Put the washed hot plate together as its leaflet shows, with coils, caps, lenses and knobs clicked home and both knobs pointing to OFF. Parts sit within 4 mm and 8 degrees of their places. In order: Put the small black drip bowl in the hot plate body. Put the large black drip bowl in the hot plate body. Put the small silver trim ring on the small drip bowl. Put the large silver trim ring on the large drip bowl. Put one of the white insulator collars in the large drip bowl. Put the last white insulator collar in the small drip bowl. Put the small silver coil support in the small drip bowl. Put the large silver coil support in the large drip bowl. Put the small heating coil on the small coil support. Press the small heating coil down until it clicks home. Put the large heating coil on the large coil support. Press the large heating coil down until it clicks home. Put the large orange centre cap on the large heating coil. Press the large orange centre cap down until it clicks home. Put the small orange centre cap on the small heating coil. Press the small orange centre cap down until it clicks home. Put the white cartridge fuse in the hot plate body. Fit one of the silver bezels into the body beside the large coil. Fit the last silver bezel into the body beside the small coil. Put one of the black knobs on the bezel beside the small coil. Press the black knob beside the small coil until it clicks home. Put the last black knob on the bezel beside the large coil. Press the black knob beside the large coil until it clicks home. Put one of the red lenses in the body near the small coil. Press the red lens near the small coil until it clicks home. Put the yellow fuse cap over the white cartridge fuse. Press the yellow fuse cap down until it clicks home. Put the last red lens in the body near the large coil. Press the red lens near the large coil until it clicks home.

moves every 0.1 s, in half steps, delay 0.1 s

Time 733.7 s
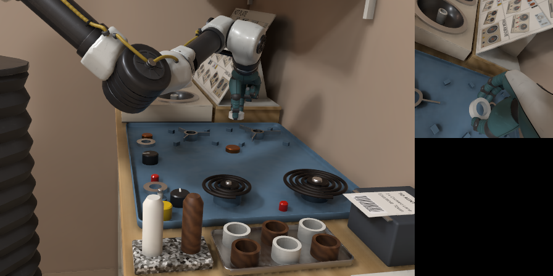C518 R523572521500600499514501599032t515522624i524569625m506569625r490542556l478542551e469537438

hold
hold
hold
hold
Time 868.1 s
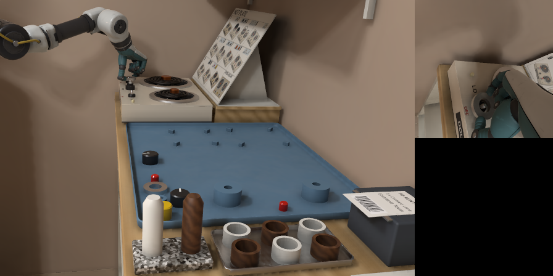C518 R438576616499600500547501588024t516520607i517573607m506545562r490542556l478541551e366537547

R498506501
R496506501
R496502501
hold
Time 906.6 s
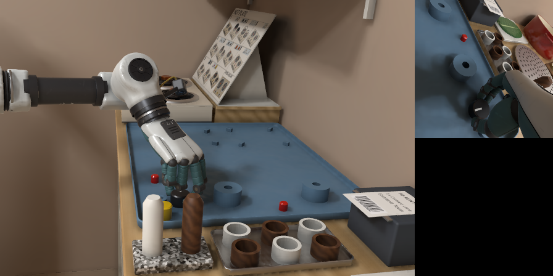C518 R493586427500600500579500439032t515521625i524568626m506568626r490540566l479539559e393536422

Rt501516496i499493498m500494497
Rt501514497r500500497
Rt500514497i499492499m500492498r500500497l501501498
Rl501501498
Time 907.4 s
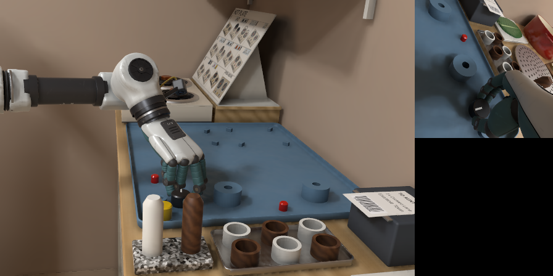C518 R493586427500600500579500439029t515524624i524567625m506568625r490540559l479540554e393536422

R496464507500496500500r500501498l500501498
R491452527500490500500
R486450554500482500500
R480454578500474500500r500501499l500501499
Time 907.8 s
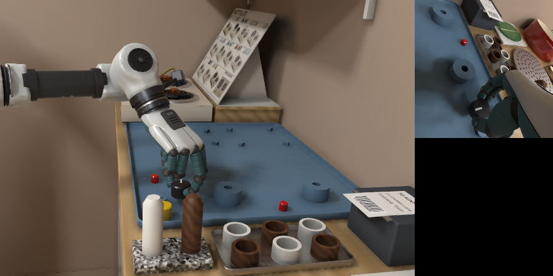C518 R492579430500600500582500443029t515524624i524567625m506568625r490541557l478541552e393534419

R477460596500468500500
R475466604500466500500
R476470606500466500500
R476474606500466500500
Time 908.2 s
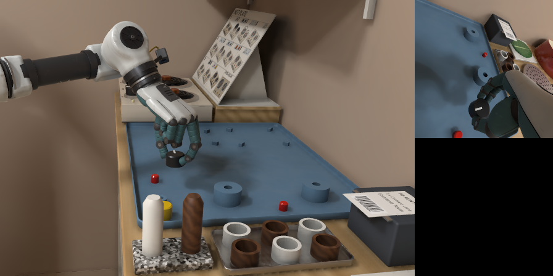C518 R487572449501600500592499461029t515524624i524567625m506568625r490542556l478542551e392538424

R476474608500466500500
R476474606500466500500
R474472607502466499500
R474474607502466499500
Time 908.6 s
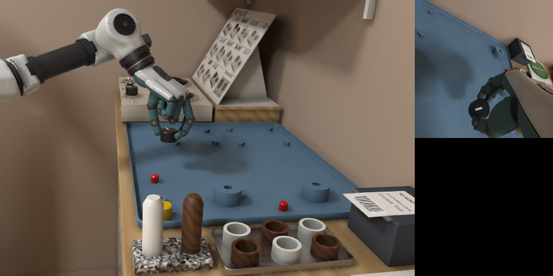C518 R482568470501600500599499484029t515524624i524567625m506568625r490542556l478542551e391544437

R476474606500466500500
R476474606500466500500
R476474606500466500500
R474474607502466499500
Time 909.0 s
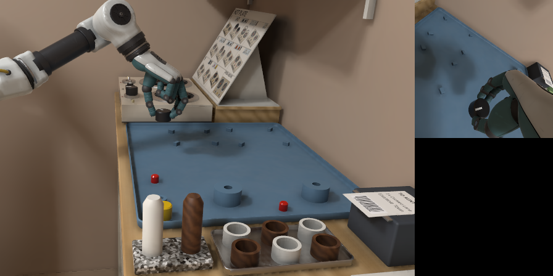C518 R478563491501600500600499508029t515524624i524567625m506568625r490542556l478542551e390548453

R473474605502466499500
R475474596502470499500
R478478587500472500500
R483482567500480500500
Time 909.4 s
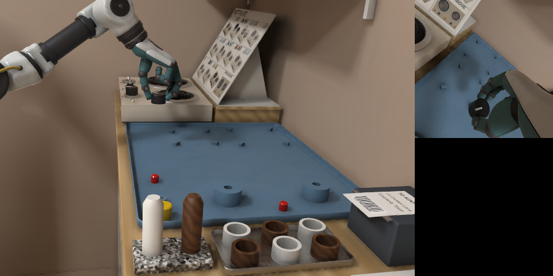C518 R473559512501600501595499530029t515524624i524567625m506568625r490542556l478542551e388547470

R486486547500488500500
R490490525
hold
hold
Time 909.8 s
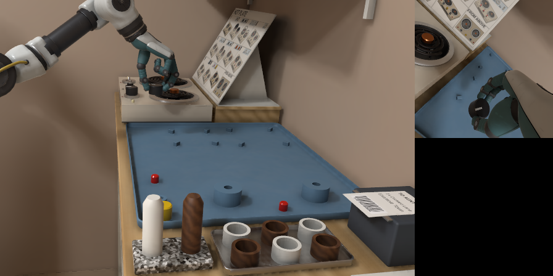C518 R471557520500600501593499537029t515524624i524567625m506568625r490542556l478542551e387546475

Rt502515496m500493497r499501499
hold
B501500504
B505502516
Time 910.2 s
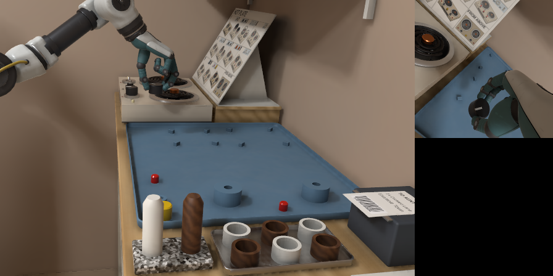C518 R471557520501600501593499537029t516523624i524568625m506567625r490543556l478542551e388546476

B511503533
B516505549
B519506559
B520507564
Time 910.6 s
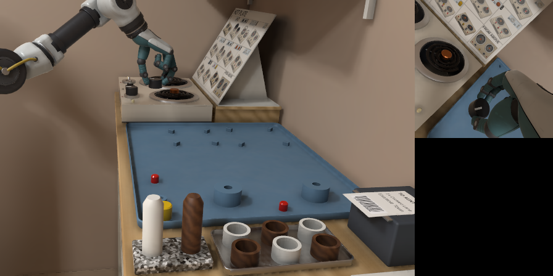C518 R468557543501600501588499547029t516523624i524568625m506567625r490543556l478542551e391546493

B521507564
B518506558
B515505547
Rt500515497 B510503532
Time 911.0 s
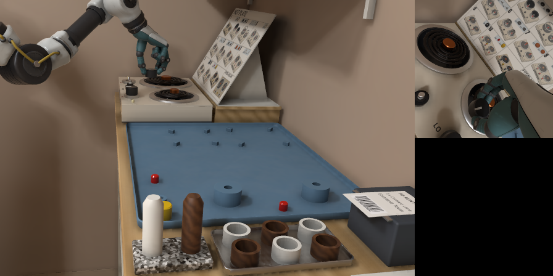C518 R459557582500600501578500563029t516524624i524568625m506567625r490543556l478542551e392546516

B504502515
hold
hold
hold
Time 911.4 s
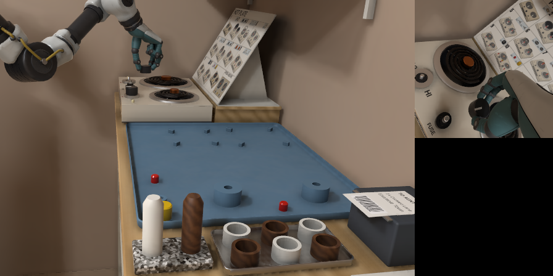C518 R455557589500600501575499566029t516523624i524567625m506567625r490543556l478542551e392547518

hold
hold
hold
hold
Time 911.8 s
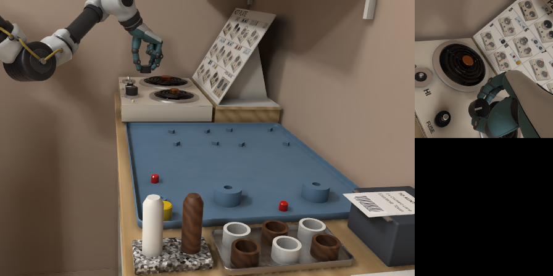C518 R455557590500600501575499566029t516523624i524567625m506567625r490543556l478542551e392546519

hold
hold
hold
R489496513500496500500
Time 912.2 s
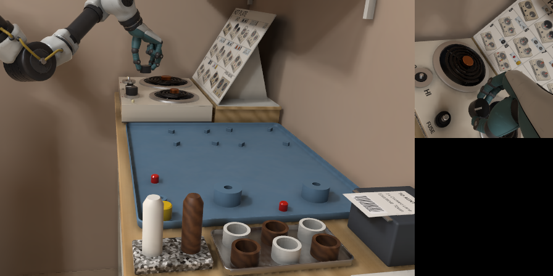C518 R455557589500600501575499566029t516523624i524567625m506567625r490543556l478542551e392546519

R479498531500492500500
R464498551500484500500
R454500565500478500500
R447500577502472499500
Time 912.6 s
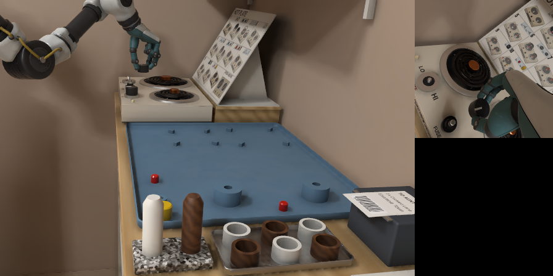C518 R450557598500600501568500573029t516523624i524567625m506567625r490543556l478542551e388545526

R444504582502468499500
R447510579500470500500
R453518569500474500500
R467526546502480499500
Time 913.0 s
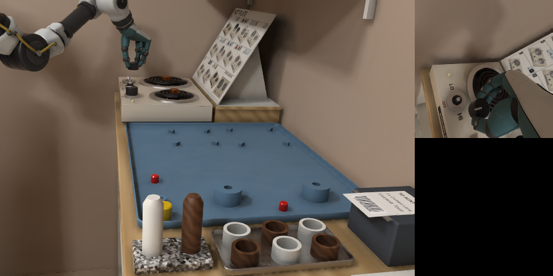C518 R440559612499600501554500584029t516523624i524567625m506567625r490543556l478542551e382540535

R483526521502488499500
R493518504
hold
hold
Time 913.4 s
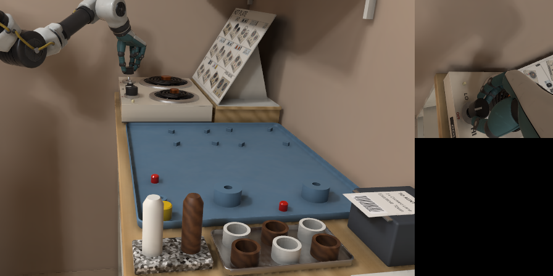C518 R437564617499600501547499588029t516523624i524567625m506567625r490543556l478542551e381541535

hold
hold
hold
R500502500500498500500
R500508500498498501500
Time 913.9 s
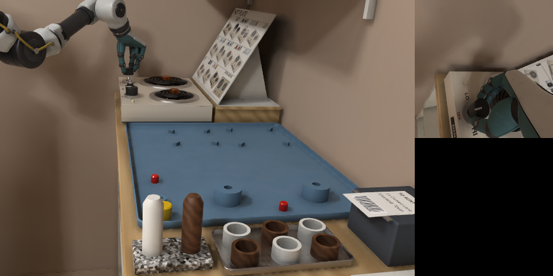C518 R437565617499600501547499588029t516523624i524567625m506567625r490543556l478542551e381541535

R499510498
R498508499
R498508499
R498506499
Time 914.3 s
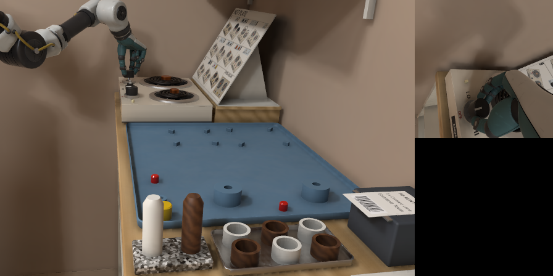C518 R438567617499600500547500588029t516523624i524567625m506567625r490543556l478542551e381541535

R498506499
R498506499
hold
hold
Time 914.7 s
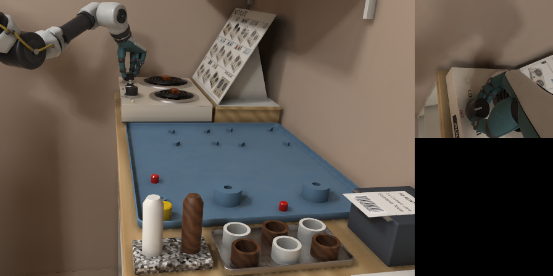C518 R438569617499600500547500588029t516523624i524567625m506567625r490543556l478542551e381541535

Rt499515496i499494499m500494498
hold
hold
Rt500507499i500496499m500496499
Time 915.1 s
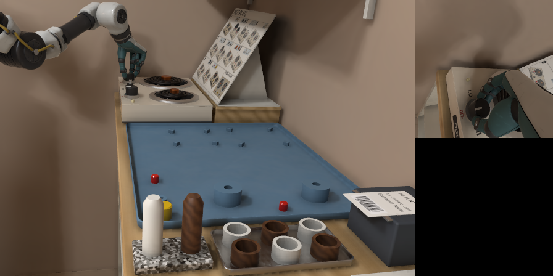C518 R438569617499600500547500588029t515524624i524568626m506568625r490543556l478542551e381541535

Rt501499500i500499500m500499500
Rt501497500i500502500m500501500
Rt501496500i500504500m500504500
Rt500494500i500508500m500508500r500499502l500499501
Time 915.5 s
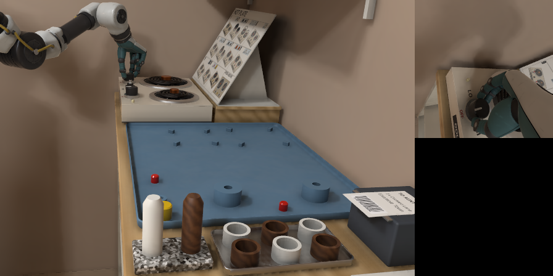C518 R438569617499600500547500588036t515520624i524571626m506571625r490543556l478542551e381541535

Rt500496500r501497503l501497503
Rr500498506l500498504
Rr500499504l501498506
hold
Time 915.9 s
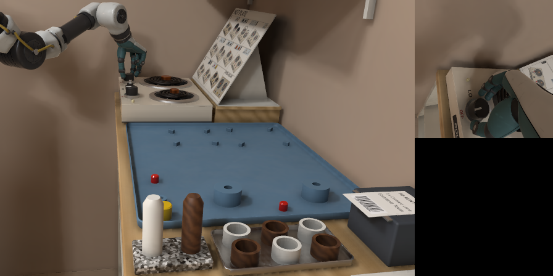C518 R438569617499600500547500588045t515517624i524576626m506577626r490540561l478539555e381541535

Rr500500502l501500504
R498492499t500501500r500500502l500500502
R498484499r500500502l500500502
R496474499r500500502
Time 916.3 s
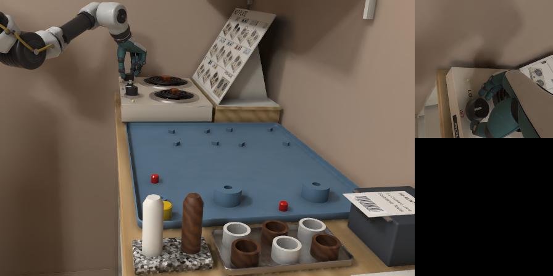C518 R438568617499600500547500588044t515517624i524577626m506577626r490540563l478539559e381541535

R495470495r500500502
R489474484r500500502
R481484470499500498500
R478494465
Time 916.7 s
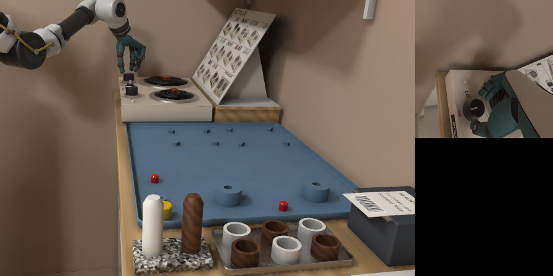C518 R436564614499600501547500588044t515517624i524577626m506577626r490540566l478539560e380543533

R482502474499500498500
R489506484
R495510495
R498508499
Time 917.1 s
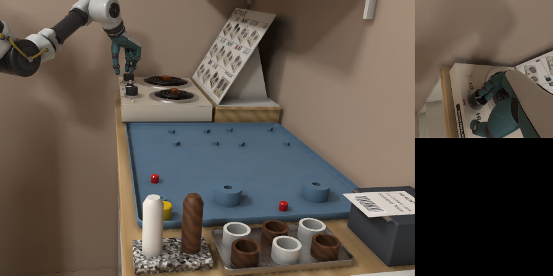C518 R434565610500600500547500588044t515517624i524577626m506577626r490540566l478539560e378546530

hold
hold
R498514499i499500500
R498526499
R497536497
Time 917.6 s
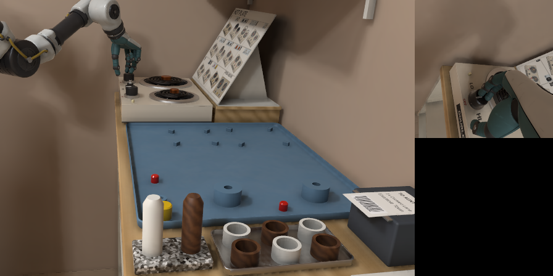C518 R434566611501600502547498588042t515517624i524575625m506575625r490540566l478539560e378546530

R497546497i500502500
R496552495
R496554495i500503501m500503502
R496554495m500504502
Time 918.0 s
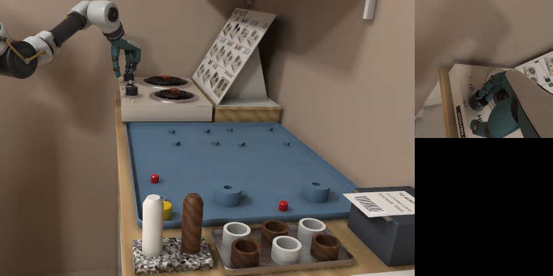C518 R434567611503600505547494588042t515518624i524574624m506574624r490540566l478539560e378547529

R496550495i499504502
R496538495m500505503
R496522495i500505502m501506503
R496508495i500505502m501506503
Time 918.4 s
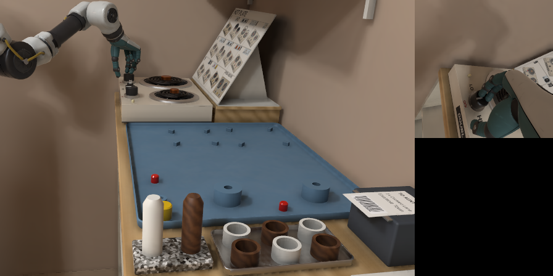C518 R434566611502600505547495588042t515518624i523575625m506575624r490540566l478539560e378547529

R497500497i500505502
R498498499
Rm500504502
Ri500503500
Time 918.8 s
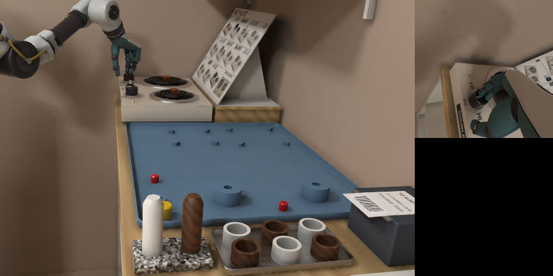C518 R434566610501600502547498588045t515518624i524578627m507577626r490540566l478539560e378546530

Rm500503501
Ri500500499
R498498499i500497499m500503500
R498490499i500497499
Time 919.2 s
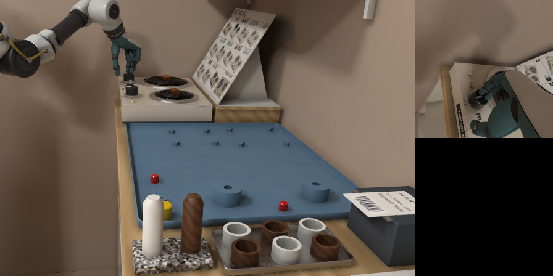C518 R434566610501600501547499588045t515518624i524579626m506578626r490540566l478539560e378546530

R498480499t500505500i500494499m500494499
R501468496m500493499
R510462483500498500500i500495500m500493499
R527462461500496500500t500503500i500496500m500495499
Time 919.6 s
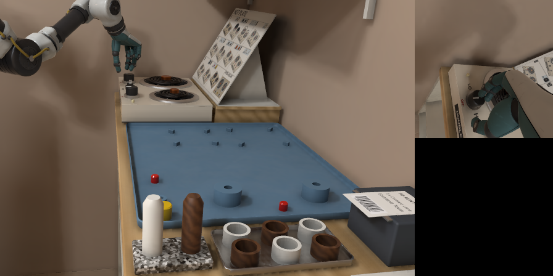C518 R435561609500600500546500589036t515522624i524573625m506572625r490540566l478539560e380545531

R539470446500496500500t500505499i500498500m500497499
R546480440500496500500t501520495i499491498m499490497r500500498l501500498
R539488448500496500500t500506499i500497500m500497500r500500499l500500499
R530492458t501515496i499491498m500492498r500500498l500501498
